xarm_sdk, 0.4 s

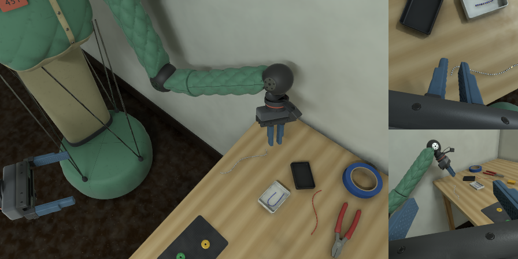R 589 -196 293, 39 92 -9, 92 -38 10, 110. L 797 345 84, 41 -24 -88, -50 -86 0, 17. Camera 972 -150 912, -39 34 -85, 67 74 -1
right.set_servo_cartesian([589.2, -195.6, 293.2, 132.8, -82.3, 114.6])
right.set_gripper_position(850)
left.set_servo_cartesian([797.1, 345.1, 84.3, -179.9, -28.1, -30.2])
left.set_gripper_position(131)

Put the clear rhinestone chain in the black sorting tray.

right.set_servo_cartesian([589.2, -195.6, 293.2, 132.7, -82.2, 114.6])
left.set_servo_cartesian([789.5, 341.1, 32.8, -179.9, -28.0, -32.0])
